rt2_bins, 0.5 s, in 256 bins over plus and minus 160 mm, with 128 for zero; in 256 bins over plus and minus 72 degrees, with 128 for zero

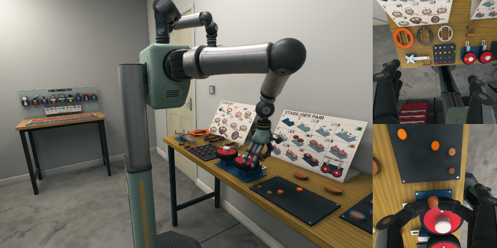R 401 -310 107, 0 0 -100, -99 -16 0, 15, tips 0 -20 129, 23 81 144, 0 13 131, -23 84 143. L 430 223 529, 0 0 -100, 0 -100 0, 126, tips 0 76 145, 23 -74 147, 0 -74 147, -23 -74 147. Base. Camera -208 -980 495, 34 91 -24, 93 -36 -3

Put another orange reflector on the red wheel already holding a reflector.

0 106 217 139 128 128 128 254 128 128 128 128 128 128 128 128 128 128 125 129 129 129 128 128 128 128 0 128 128 128 128 128 128 128 128 128 128 128 128 128 128 128
